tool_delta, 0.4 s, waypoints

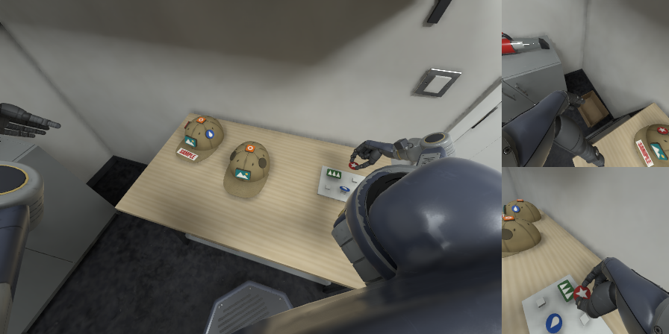R 399 593 467, -45 89 -11, -24 0 97, 11, tips 15 28 124, 15 63 125, 6 43 68, -10 41 61, -22 40 55. L -578 380 439, 53 77 36, 82 -35 -46, 96, tips 15 12 123, 21 -106 124, 4 -106 125, -13 -107 122, -28 -104 102. Base. Head -28 53. Camera 695, 0 80 60, 100 0 0

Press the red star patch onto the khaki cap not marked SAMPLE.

R630566488491485516489t500504499i500497499m500500500r500500500l500500500 L500499500 B500500500 E501499
